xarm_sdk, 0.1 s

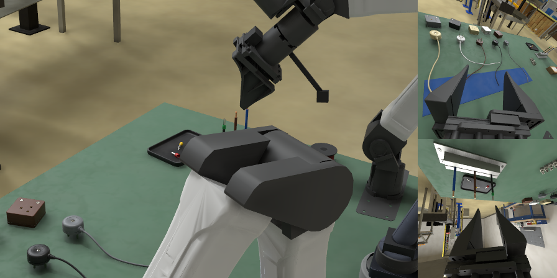R 335 -271 144, 66 15 -74, -32 94 -9, 32. L 315 379 112, 74 -59 -32, -56 -80 19, 75. Camera -34 875 679, 32 -83 -46, -93 -38 4
right.set_servo_cartesian([335.2, -271.3, 143.9, -173.2, 42.1, -156.9])
right.set_gripper_position(363)
left.set_servo_cartesian([314.6, 379.4, 111.8, 149.1, -67.9, -6.1])
left.set_gripper_position(850)

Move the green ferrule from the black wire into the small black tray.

right.set_servo_cartesian([349.5, -261.3, 149.8, -175.9, 34.2, -158.3])
